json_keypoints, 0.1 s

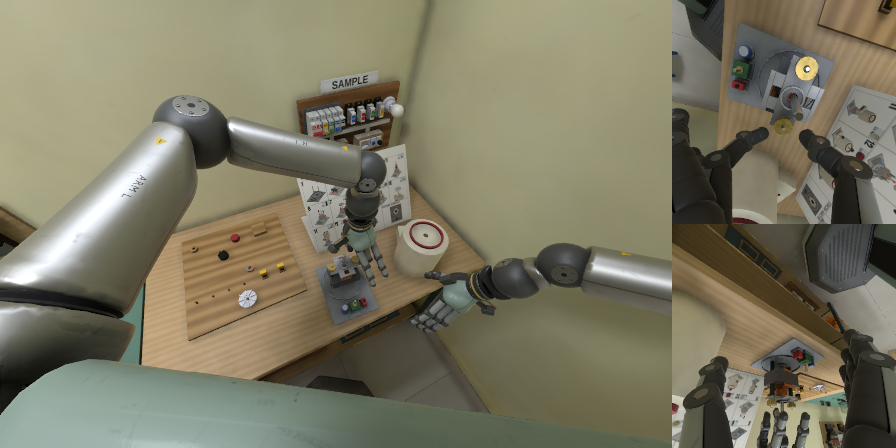R 400 -207 947, 11 46 -88, -97 25 1, 126, tips 0 -76 145, 23 74 147, 0 74 147, -23 74 146. L 499 -9 980, 2 0 -100, 74 67 1, 34, tips 0 27 145, 23 -100 131, 0 -25 147, -23 -99 132. Base. Head 7 51. Camera 131 6 1573, 62 7 -78, 11 -99 0
{"right": {"points": [386.4, -262.5, 1052.8, 470.7, -225.5, 946.8, 329.3, -188.9, 947.6], "thumb": [0.0, -75.5, 144.7], "index": [23.0, 73.9, 146.6], "middle": [0.0, 73.7, 146.6], "ring": [-23.0, 74.1, 146.3]}, "left": {"points": [497.3, -8.8, 1099.7, 519.7, 9.1, 980.0, 479.3, -27.2, 979.4], "thumb": [0.0, 26.7, 144.9], "index": [23.0, -100.3, 130.6], "middle": [0.0, -25.4, 146.7], "ring": [-23.0, -99.4, 132.0]}, "base": [0.0, 0.0, 0.000], "head": [0.115, 0.890]}

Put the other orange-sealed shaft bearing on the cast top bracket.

{"right": {"points": [386.1, -262.3, 1053.0, 470.5, -225.5, 946.9, 329.1, -188.8, 947.8], "thumb": [0.0, -75.9, 144.5], "index": [23.0, 74.4, 146.7], "middle": [0.0, 74.5, 146.3], "ring": [-23.0, 73.6, 146.2]}, "left": {"points": [498.5, -0.8, 1138.9, 521.9, 15.8, 1019.2, 477.0, -16.0, 1018.6], "thumb": [0.0, 26.8, 144.8], "index": [23.0, -102.5, 129.2], "middle": [0.0, -25.6, 146.7], "ring": [-23.0, -101.8, 129.3]}}
